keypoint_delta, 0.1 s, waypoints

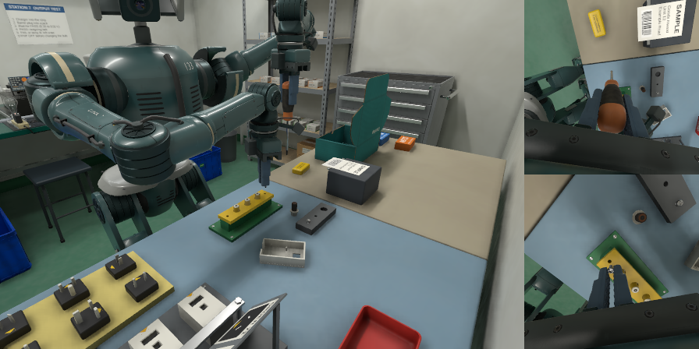R 0 329 651, -1 100 0, 35 0 -94, 8. L 68 147 766, 0 100 -1, 49 0 -87, 29. Base. Camera 413, 0 43 90, 100 1 0

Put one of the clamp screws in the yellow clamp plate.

R501511501503499493498499508 L500499499486501526514501476 B499500500
